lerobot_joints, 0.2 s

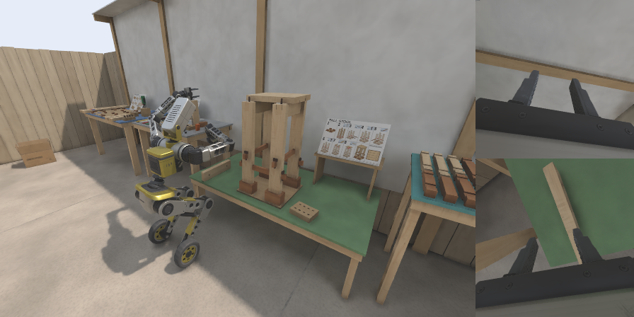R joints 89 7 -74 88 -110 93 89, 481 66 283, 33 16 -93, -16 -96 -22, 59. L joints 138 57 -94 78 -100 41 -66, 575 340 735, 99 -15 6, -5 2 100, 52. Torso joints 96. Base. Camera -691 -1182 870, 71 59 -38, 63 -77 -1
{"right_j1.pos": 88.6, "right_j2.pos": 6.5, "right_j3.pos": -73.6, "right_j4.pos": 87.6, "right_j5.pos": -109.5, "right_j6.pos": 93.3, "right_j7.pos": 88.9, "right_grip.pos": 54, "left_j1.pos": 138.1, "left_j2.pos": 56.6, "left_j3.pos": -94.1, "left_j4.pos": 78.4, "left_j5.pos": -99.6, "left_j6.pos": 41.1, "left_j7.pos": -65.7, "left_grip.pos": 47, "t1.pos": 96.4, "forward.pos": 0.0, "left.pos": 0.0, "turn_left.pos": 0.0}

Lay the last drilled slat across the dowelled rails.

{"right_j1.pos": 85.6, "right_j2.pos": 4.7, "right_j3.pos": -78.7, "right_j4.pos": 86.6, "right_j5.pos": -110.5, "right_j6.pos": 93.2, "right_j7.pos": 84.6, "right_grip.pos": 54, "left_j1.pos": 138.1, "left_j2.pos": 56.6, "left_j3.pos": -94.1, "left_j4.pos": 78.4, "left_j5.pos": -99.6, "left_j6.pos": 41.0, "left_j7.pos": -65.7, "left_grip.pos": 47, "t1.pos": 96.3, "forward.pos": 0.0, "left.pos": 0.0, "turn_left.pos": 0.0}
